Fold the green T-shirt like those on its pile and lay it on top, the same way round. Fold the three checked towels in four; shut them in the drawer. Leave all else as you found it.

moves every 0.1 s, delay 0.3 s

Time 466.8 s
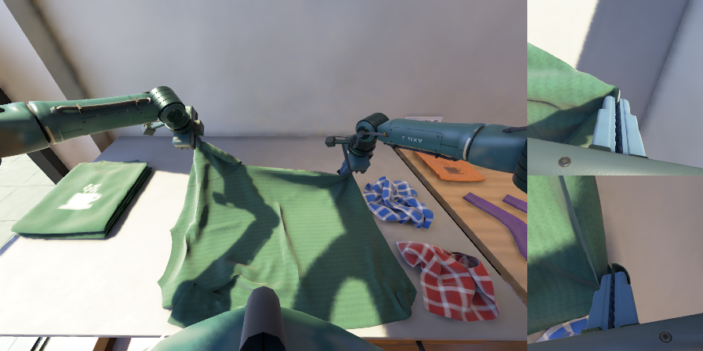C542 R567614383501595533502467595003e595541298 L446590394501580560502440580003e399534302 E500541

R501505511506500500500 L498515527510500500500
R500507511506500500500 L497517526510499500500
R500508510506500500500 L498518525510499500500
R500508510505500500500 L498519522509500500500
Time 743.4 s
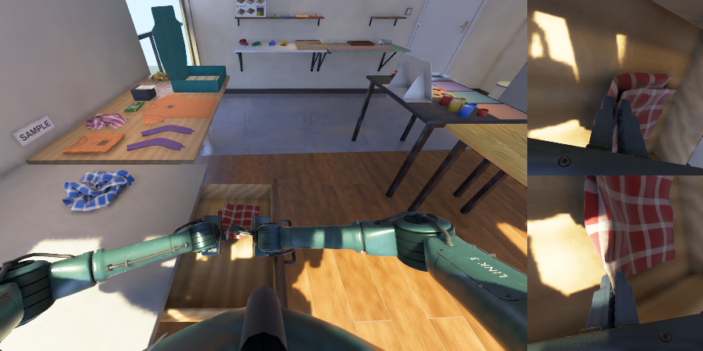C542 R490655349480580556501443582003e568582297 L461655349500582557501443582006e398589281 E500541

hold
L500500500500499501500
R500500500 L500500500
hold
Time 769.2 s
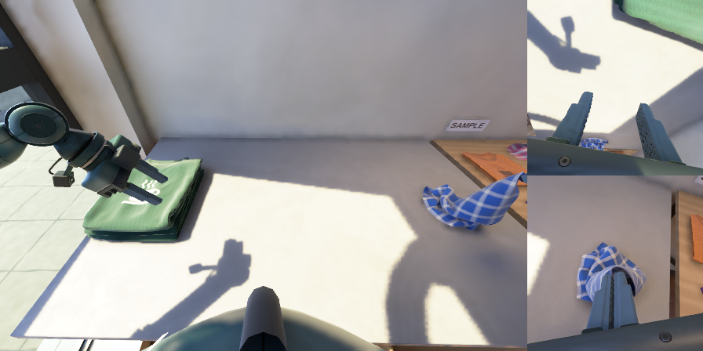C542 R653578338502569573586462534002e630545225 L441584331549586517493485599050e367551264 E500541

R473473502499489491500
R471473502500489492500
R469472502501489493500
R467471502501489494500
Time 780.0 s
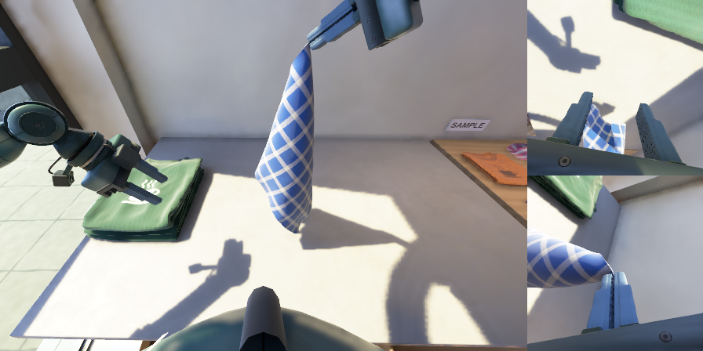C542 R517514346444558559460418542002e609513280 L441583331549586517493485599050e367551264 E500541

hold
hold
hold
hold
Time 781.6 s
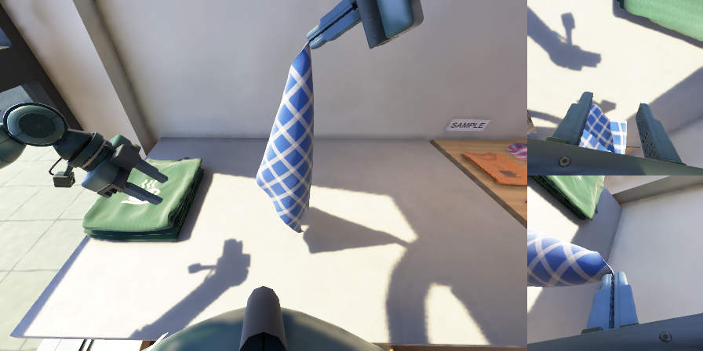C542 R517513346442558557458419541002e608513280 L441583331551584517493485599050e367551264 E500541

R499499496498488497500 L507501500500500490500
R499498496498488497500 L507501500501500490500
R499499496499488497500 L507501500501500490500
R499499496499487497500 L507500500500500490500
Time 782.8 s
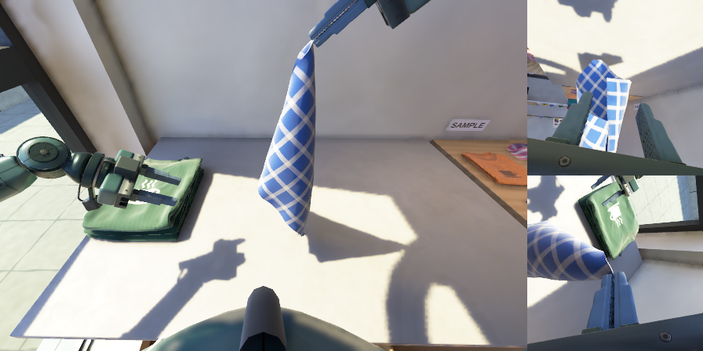C542 R516512340430569517432428515002e601516289 L451584330583554515488491599050e366556258 E500541

R499500496501488496500 L508501500500499490500
R499500495501488497500 L509501500500499490500
R500500495500488497500 L509501500500499490500
R499499495500488496500 L509501500501500491500
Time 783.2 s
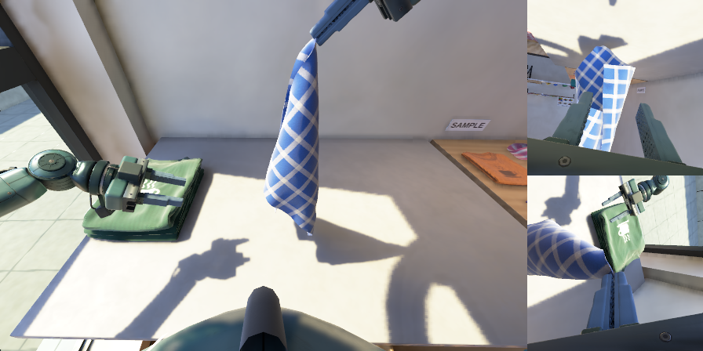C542 R516512339431573506428431505002e597515291 L454584330589543515487493599050e366558257 E500541

R499499495501487496500 L509501500501500491500
R499499495501487497500e488494505 L510501500500499490500
R499500496501488497500e488495505 L510501500500499490500
R499500496500488497500e487494504 L510501500500500491500
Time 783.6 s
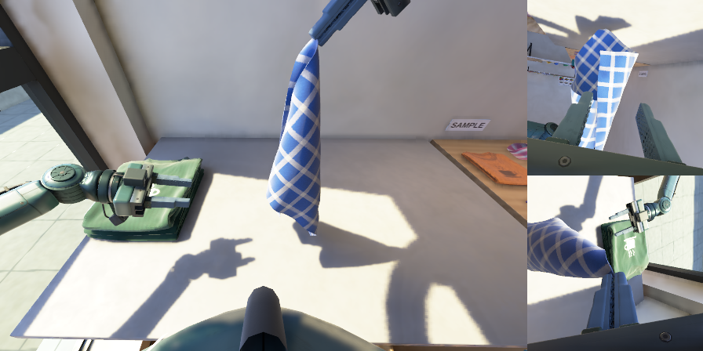C542 R515511337435576494425435491002e593514294 L457585330594530516485495599050e367562257 E500541

R498500495500488496500e486495505 L510501500500500491500e509523498
R498499495501488496500 L510502500500499490500e511527496
R498499495501489497500 L509502499500499491500e511525496
R499500496501491498500 L508501500500500493500e510520497
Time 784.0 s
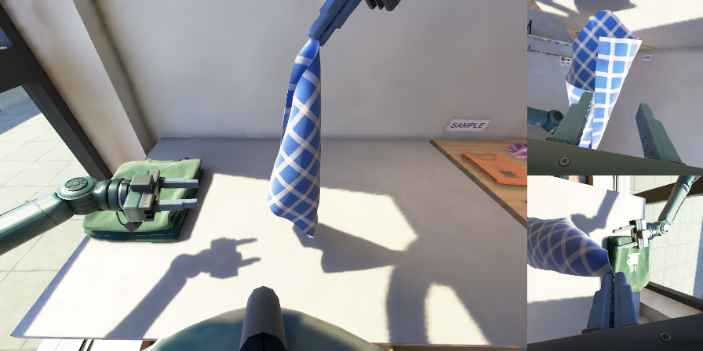C542 R515511334441579482425439475002e586512297 L462585330598515516484497599050e370571257 E500541

R500500498500493498500 L507500500500500494500e509516498
R500500498500495498500 L505501500500500496500e507512498
R500500499500497499500
hold
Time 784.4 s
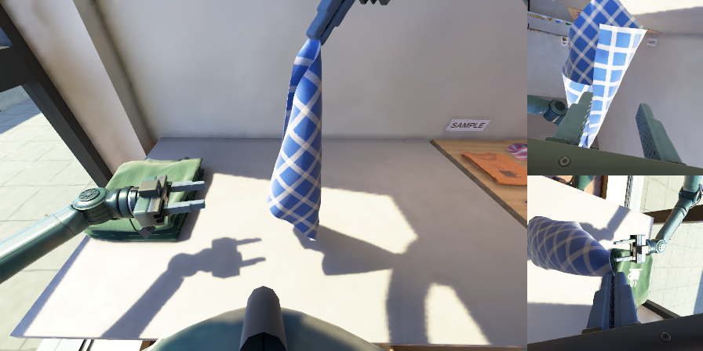C542 R514511332448582475427442464002e582511299 L466586330599503517483500599050e375580255 E500541

hold
hold
hold
hold
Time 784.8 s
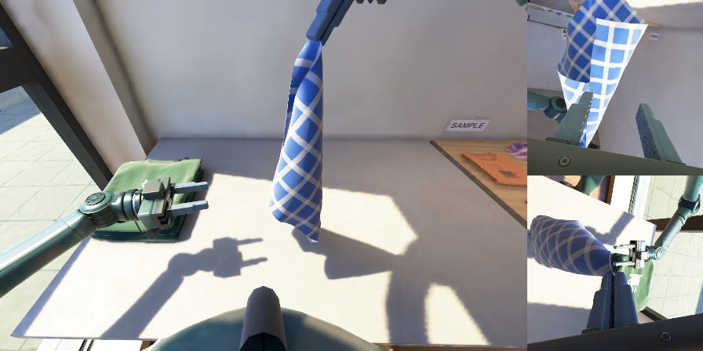C542 R514511332450582473428443461002e581510299 L467586330599500517483500599050e375582255 E500541

hold
hold
hold
hold
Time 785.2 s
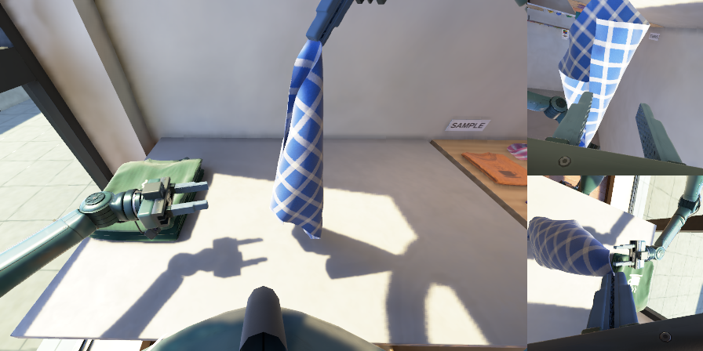C542 R514511332450582473428443461002e581510299 L467586330599500517483500599050e375582255 E500541

hold
hold
hold
hold
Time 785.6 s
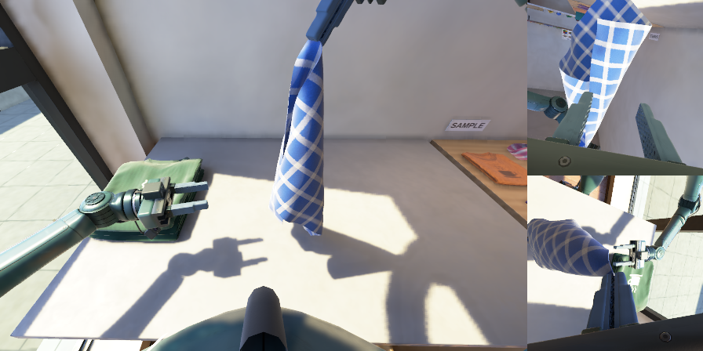C542 R514511332450582473428443461002e581510299 L467586330599500517483500599050e375582255 E500541

hold
hold
hold
hold
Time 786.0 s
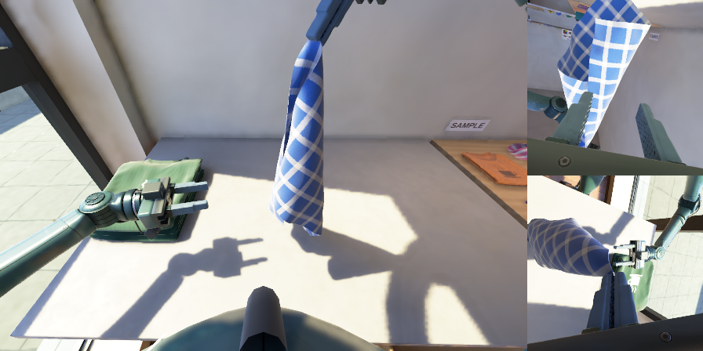C542 R514511332450582473428443461002e581510299 L467586330599500517483500599050e375582255 E500541

hold
hold
hold
hold
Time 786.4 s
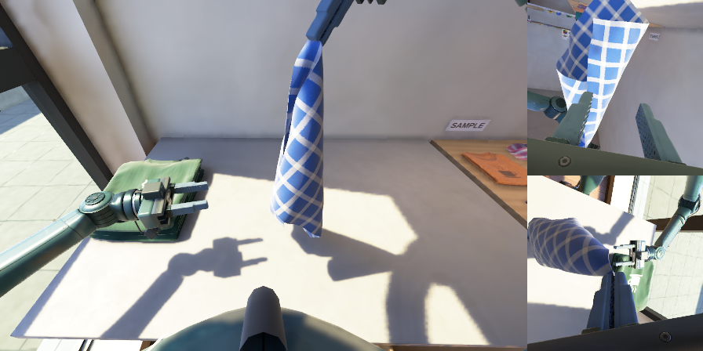C542 R514511332450582473428443461002e581510299 L467586330599500517483500599050e375582255 E500541

hold
hold
hold
hold
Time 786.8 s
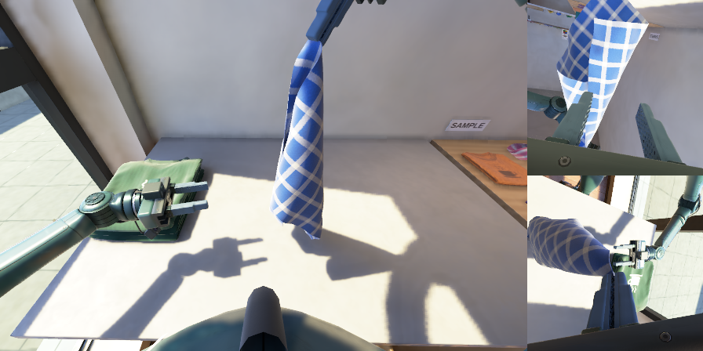C542 R514511332450582473428443461002e581510299 L467586330599500517483500599050e375582255 E500541

hold
hold
hold
hold
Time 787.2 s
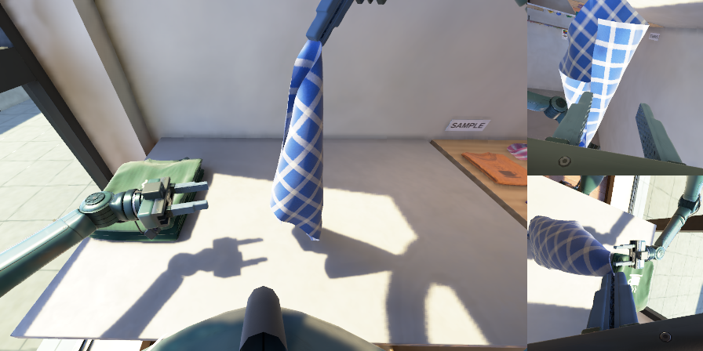C542 R514511332450582473428443461002e581510299 L467586330599500517483500599050e375582255 E500541

hold
hold
hold
hold
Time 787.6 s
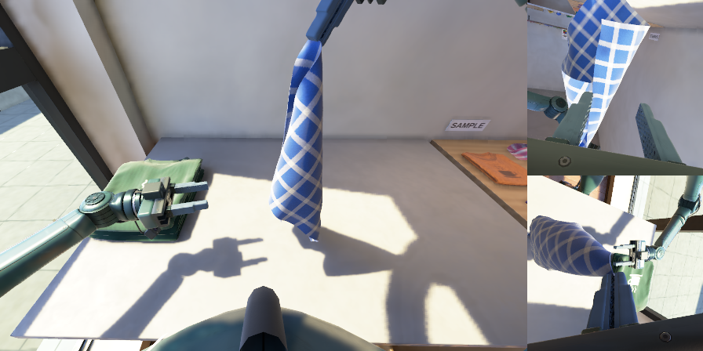C542 R514511332450582473428443461002e581510299 L467586330599500517483500599050e375582255 E500541

hold
hold
hold
hold
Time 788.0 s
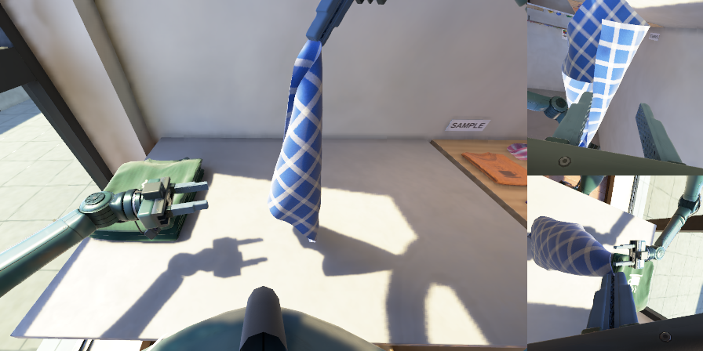C542 R514511332450582473428443461002e581510299 L467586330599500517483500599050e375582255 E500541

hold
hold
hold
hold
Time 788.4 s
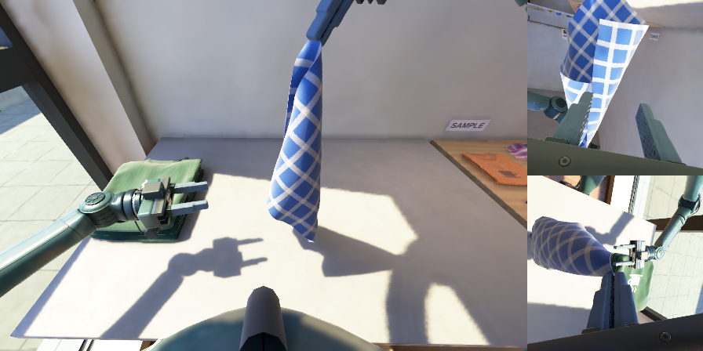C542 R514511332450582473428443461002e581510299 L467586330599500517483500599050e375582255 E500541

hold
hold
hold
hold
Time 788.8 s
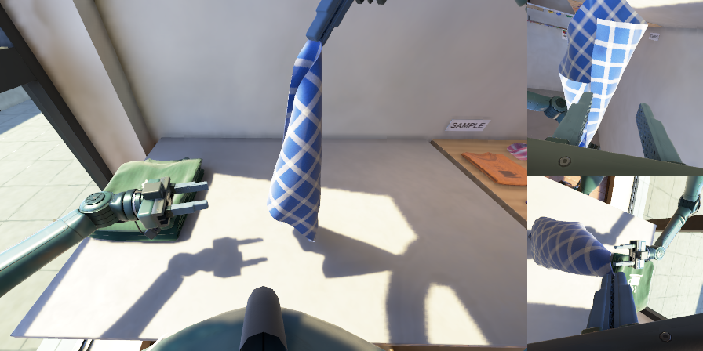C542 R514511332450582473428443461002e581510299 L467586330599500517483500599050e375582255 E500541

hold
hold
hold
hold
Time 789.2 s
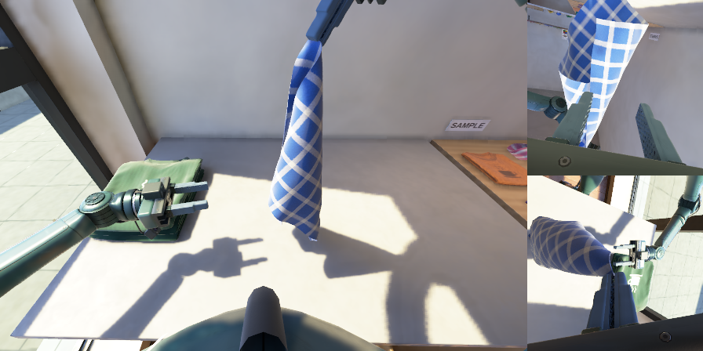C542 R514511332450582473428443461002e581510299 L467586330599500517483500599050e375582255 E500541

hold
hold
hold
hold
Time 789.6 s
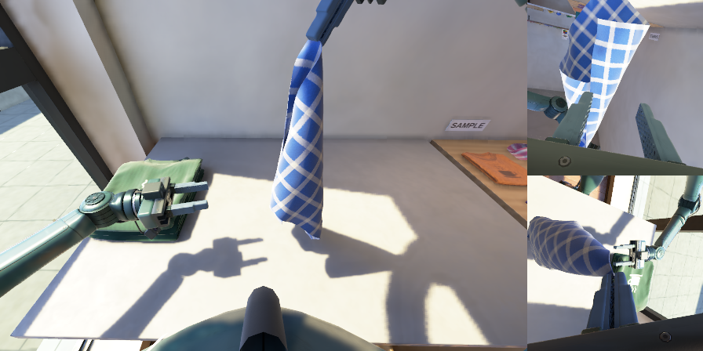C542 R514511332450582473428443461002e581510299 L467586330599500517483500599050e375582255 E500541

hold
hold
R499499501500502500500 L501500499500498500500
R499499503500505500500 L503500499500496501500e500504493
R499498504500508500500 L505501499499493501500e501506490
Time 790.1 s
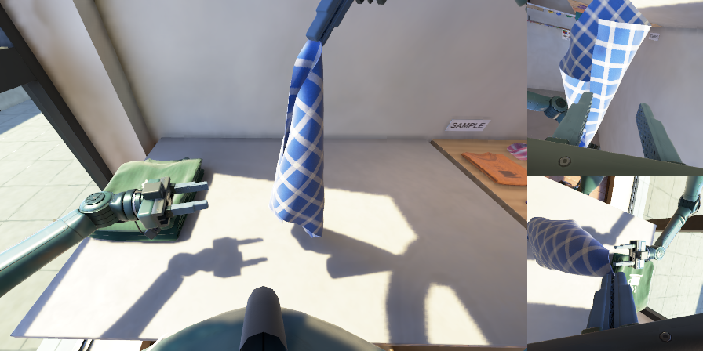C542 R514511332450582473428443461002e581510299 L467586330599500517483500599050e375582255 E500541

R499497505500510500500 L507501499499491501500e501506488
R499496506501511501500 L507501498499491502500e498501489
R499497507501512501500 L507501498499491502497
R498497507500512500500 L506502499499490502497
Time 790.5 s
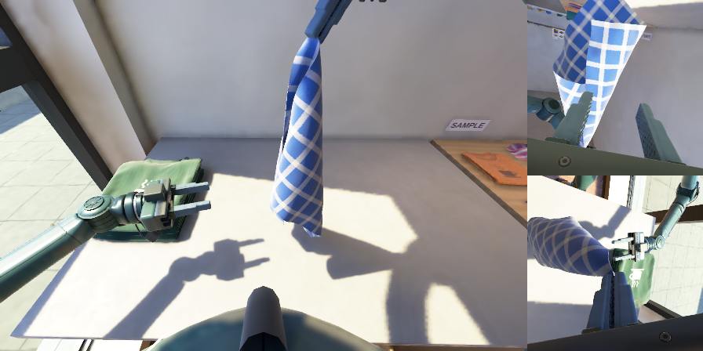C542 R514511334447582478424443469002e582510298 L469586330597502526474501597050e375583251 E500541

R498496506500511500500 L507502499499490502500
R498496506500511500500 L507502499499491502500
R499497506500512500500 L507502499499491503500
R499497506500512500500 L507502500499491503500
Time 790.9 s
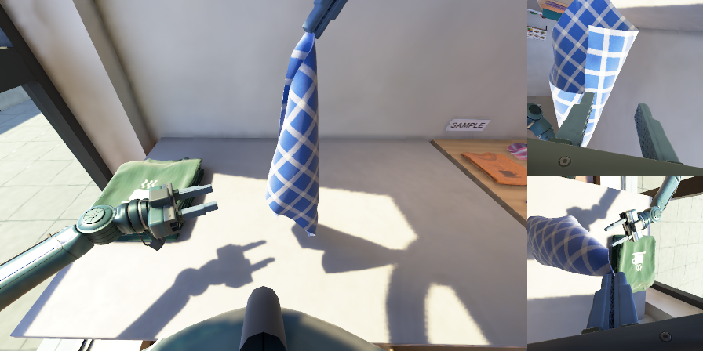C542 R513509337444582488420443482002e584509297 L471586329592505539461501592047e374582249 E500541

R498497506500511500500 L507501500499490502500
R498497506500511501500 L508501499499490502500
R498497506500511501500 L508500499500491502500
R499496507500512500500 L508500500500491501500
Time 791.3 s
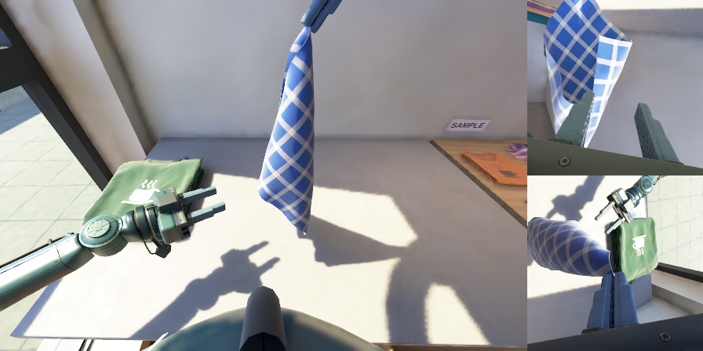C542 R512508339443582497418443495002e585508295 L475587329586509551449501586047e371576251 E500541

R499496507499512500500 L507502500498491501500
R498497506500511500500 L506503500498490501500
R498497506500511500500 L507504500498490502500
R499496506500512500500e501492495 L509503499498491502500
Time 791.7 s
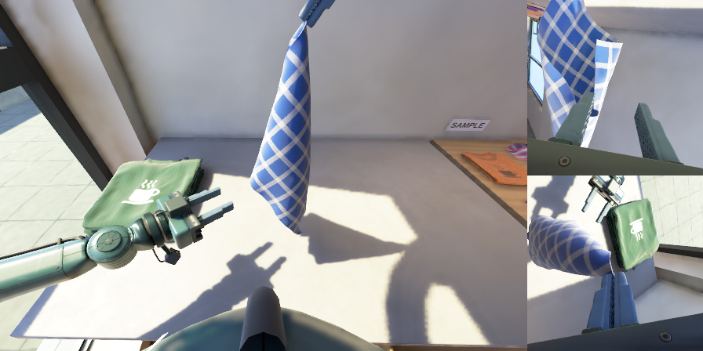C542 R512506342443582506419442508002e586507295 L478587328579510561439500579047e369567258 E500541

R499496506500512500500e501492495 L508503500498491502500
R499497506500511500500e501494496 L508503500498491502500
R498497506500511501500e500495497 L509503499498491502500e513509518
R498497506500511500500 L509503499498491501500
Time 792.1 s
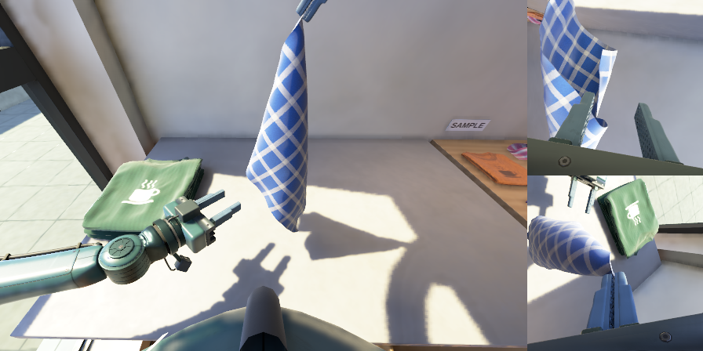C542 R511505344445582516421443523002e586504293 L481588328568514572427501569047e373567267 E500541

R498496506500511500500 L509503500499491501500
R498496506500512500500 L509502500499491501500
R499497506500512500500 L509503500498491501500
R499497505500510500500 L508503500498491501500
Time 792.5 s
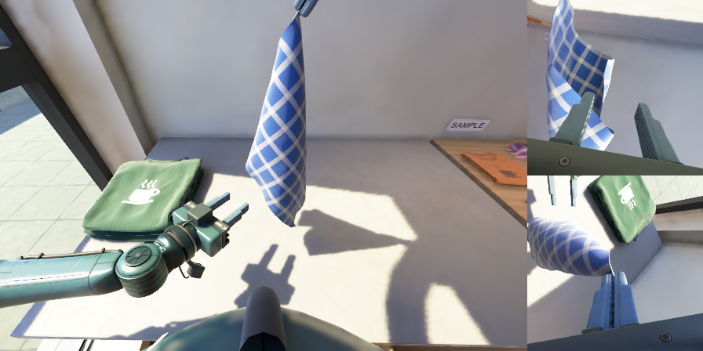C542 R510504347448582525426442535002e586501291 L485589328558517580419501558047e379572274 E500541

R498497504500508501500 L507502500498492501500
R499498504500507500500 L505502499499495501500
R499499502500505500500 L504501499500497501500
R499499501 L502501500500498501500
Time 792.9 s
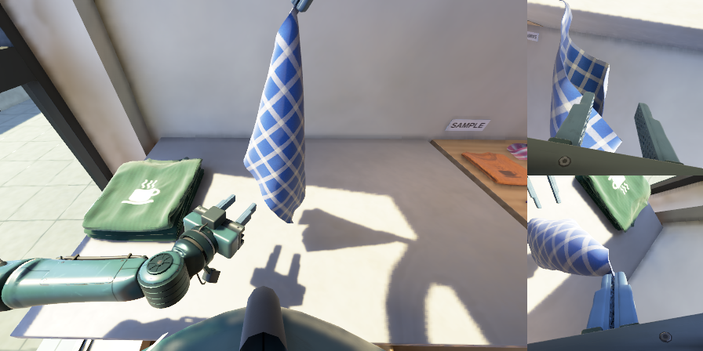C542 R510502349452582532432442545002e585500291 L488590328548520586413501549047e385577278 E500541

hold
hold
L500499500
hold
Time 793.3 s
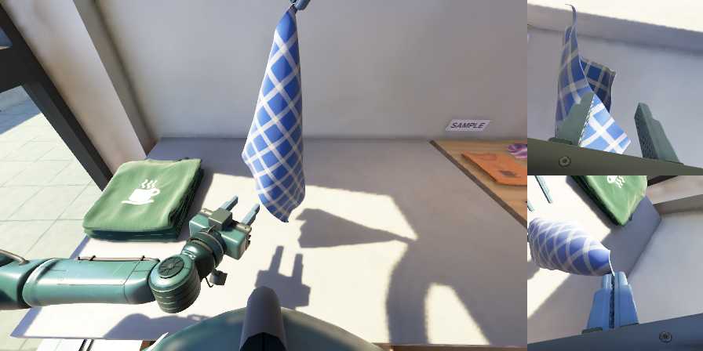C542 R510502350454582534434442549002e584498290 L489591328544521588411500545047e389581280 E500541

hold
hold
L500499500
hold
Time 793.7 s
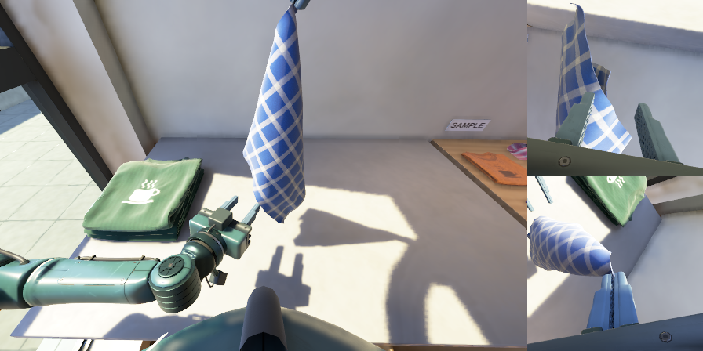C542 R510502350453582534434442549002e584498290 L489591328544521588411500545047e389581280 E500541

hold
hold
hold
hold
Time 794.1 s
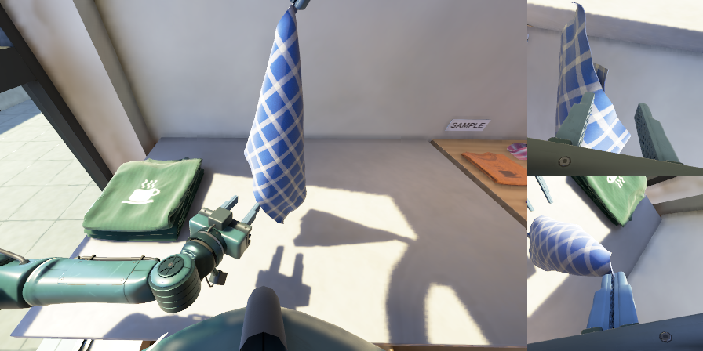C542 R510502350453582534434442549002e584498290 L489590328544521588411500545047e389581281 E500541

hold
hold
hold
hold
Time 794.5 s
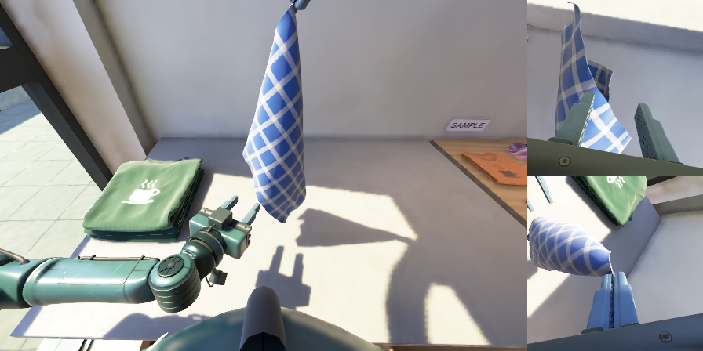C542 R510502350453582534434442549002e584498290 L489590328544521588411500545047e389581281 E500541

hold
hold
hold
hold
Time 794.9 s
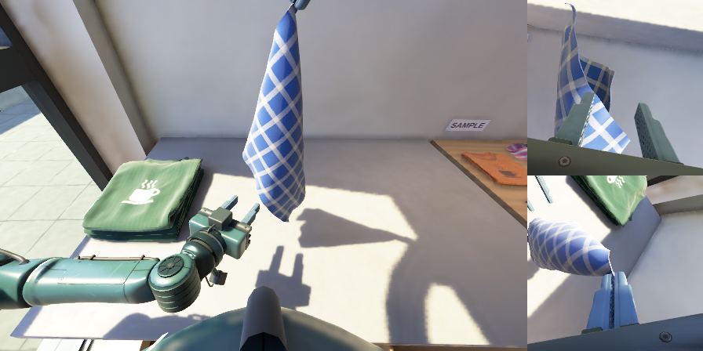C542 R510502350453582534434442549002e584498290 L489590328544521588411500545047e389581281 E500541

hold
hold
hold
hold
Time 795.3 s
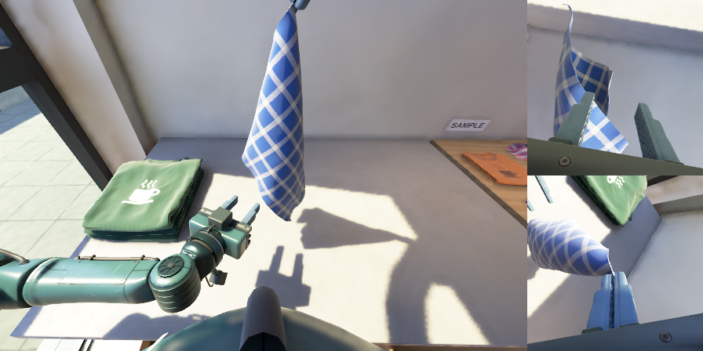C542 R510502350453582534434442549002e584498290 L489590328544521588411500545047e389581281 E500541

hold
hold
hold
hold
hold
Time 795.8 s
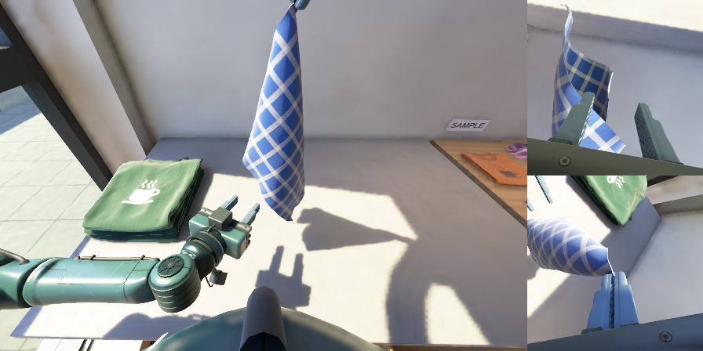C542 R510502350453582534434442549002e584498290 L489590328544521588411500545047e389581281 E500541

hold
hold
hold
hold
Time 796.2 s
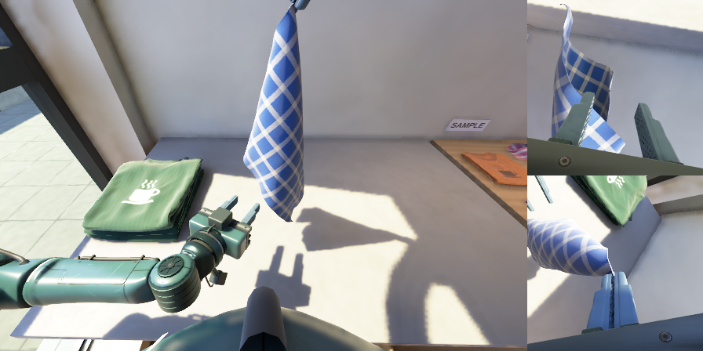C542 R510502350453582534434442549002e584498290 L489590328544521588411500545047e389581281 E500541

hold
hold
hold
hold
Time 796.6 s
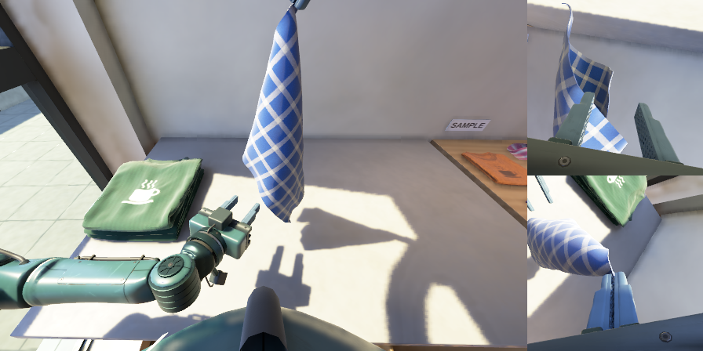C542 R510502350453582534434442549002e584498290 L489590328544521588411500545047e389581281 E500541

hold
hold
hold
hold
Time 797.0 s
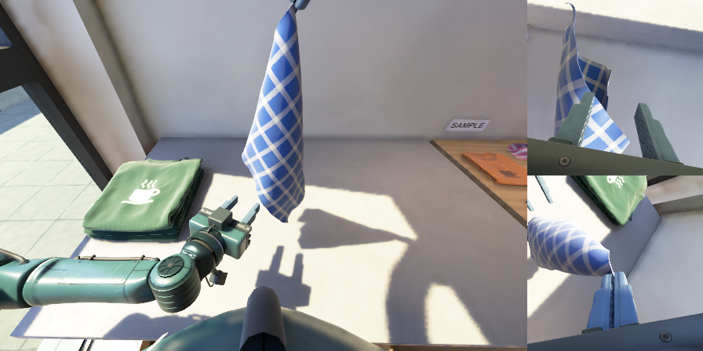C542 R510502350453582534434442549002e584498290 L489590328544521588411500545047e389581281 E500541

hold
hold
hold
hold
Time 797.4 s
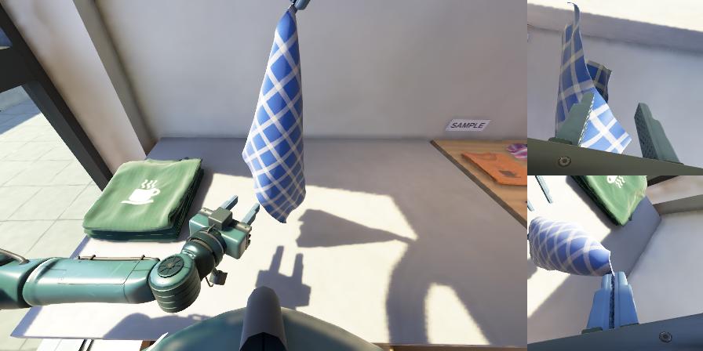C542 R510502350453582534434442549002e584498290 L489590328544521588411500545047e389581281 E500541

hold
hold
hold
L499501501
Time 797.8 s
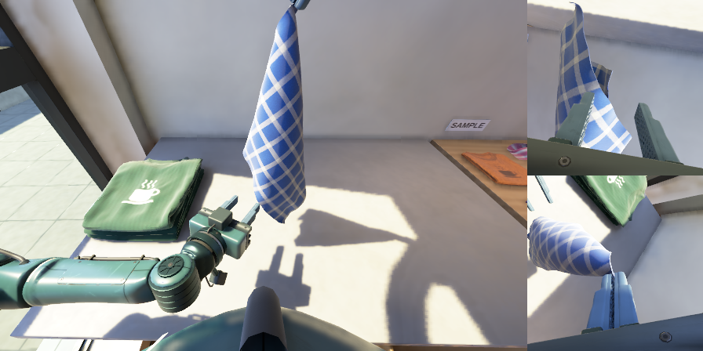C542 R510502350453582534434442549002e584498290 L489590328544521588411500545047e389581281 E500541

L496502502501502499500
L492504503502504498500
L488507505503507497500
L486510507504509497500
L487510508505510497500
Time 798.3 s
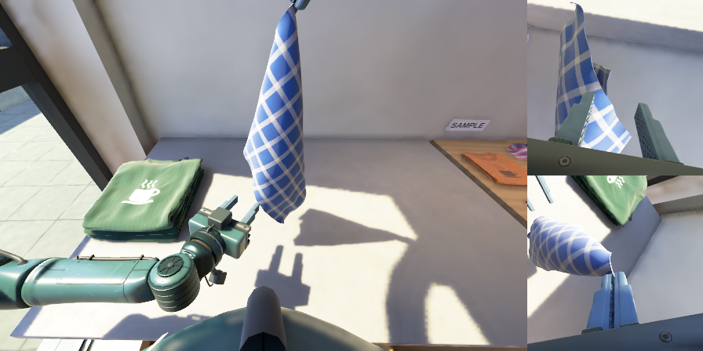C542 R510502350453582534434442549002e584498290 L488591329545519587411500546047e386579278 E500541

L490509508505511496500
L493508509505511496500
L495507510505510497500
L497505511505510497500
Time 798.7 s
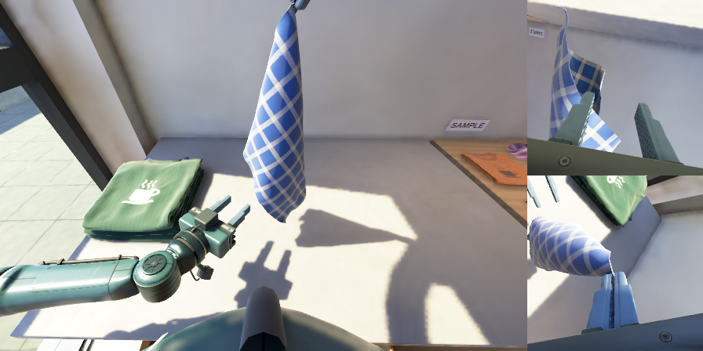C542 R510502350453582534434442549002e584498290 L483595332557512581418501557047e378575271 E500541

L499504511505510496500
L501504511504510496500
L503503512504510496500
L506501513504510496500
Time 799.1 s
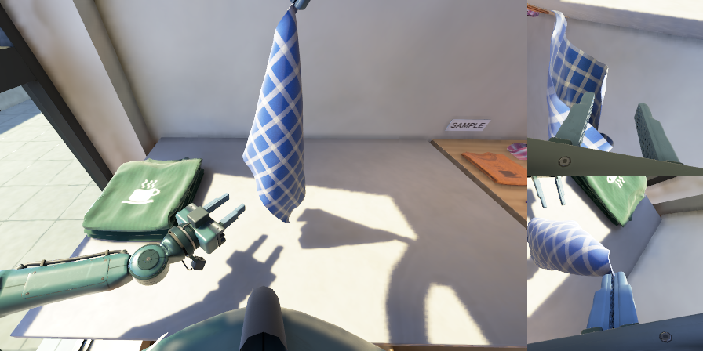C542 R510502350453582534434442549002e584498290 L481597335568504573427501568047e377575268 E500541

L511501514503510495500
L516500515503511495500
L519500515504511495500
L519499514503510495500
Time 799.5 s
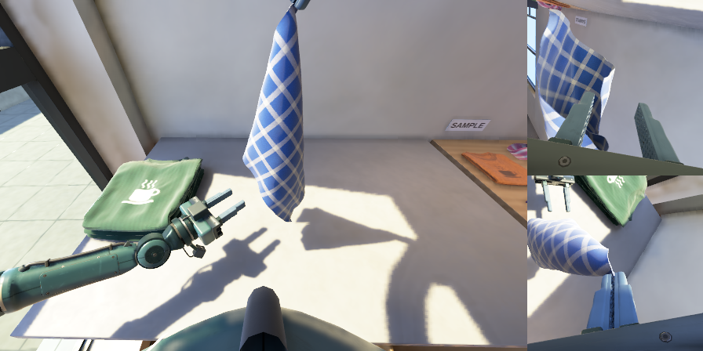C542 R510502350454582534434442549002e584498290 L483599340578496563437500578047e379578268 E500541

L518499513502508496500
L515499510502506497500
L511499507501504498500
L505500504
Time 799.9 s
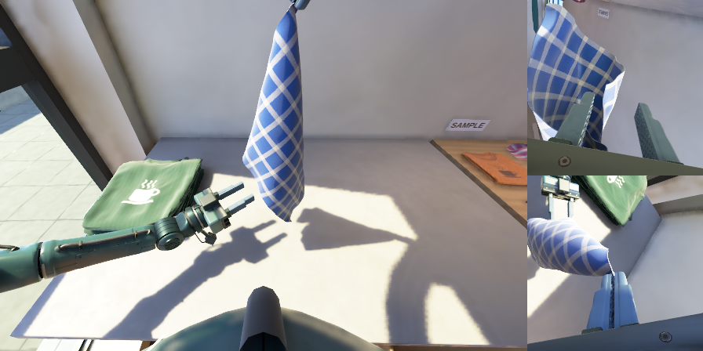C542 R510502350454582534434442549002e584498290 L490599346586488550450500586047e385575280 E500541

hold
L500500500500500500500
hold
hold
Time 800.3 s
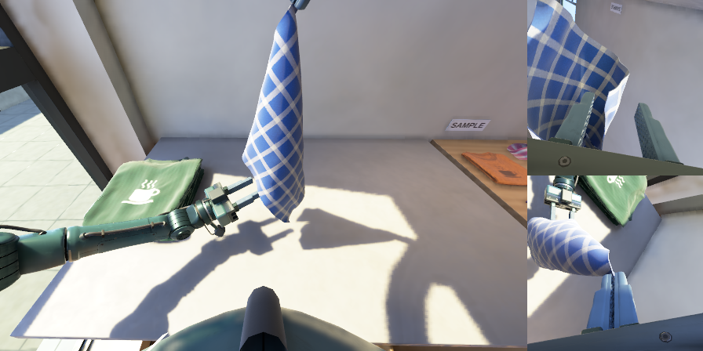C542 R510502350453582534434442549002e584498290 L495599350588484544456500590047e391575286 E500541

hold
hold
hold
hold
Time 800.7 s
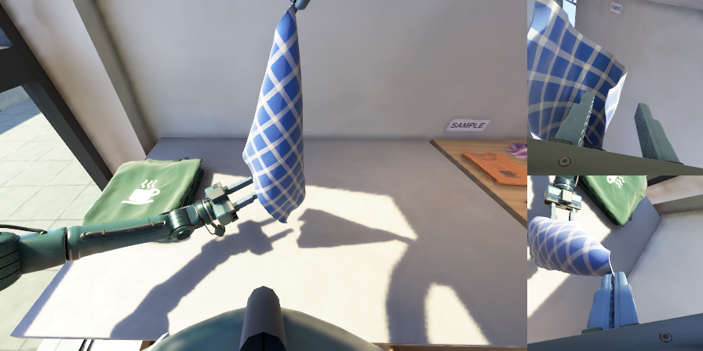C542 R510502350453582534434442549002e584498290 L495599350588484544456500590047e391575286 E500541

hold
hold
hold
hold
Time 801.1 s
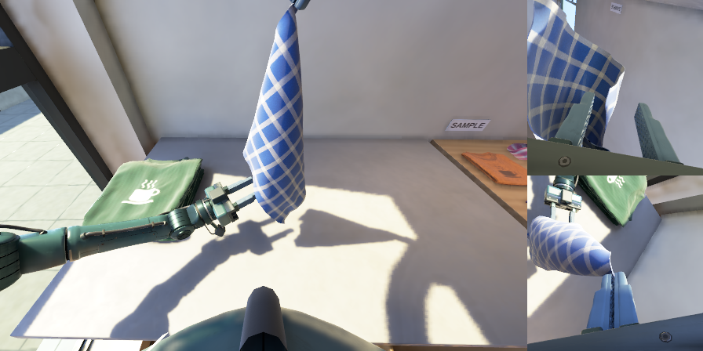C542 R510502350453582534434442549002e584498290 L495599350588484544456500590047e391575286 E500541

hold
L503500501
L506499503
L510498505
L513497506
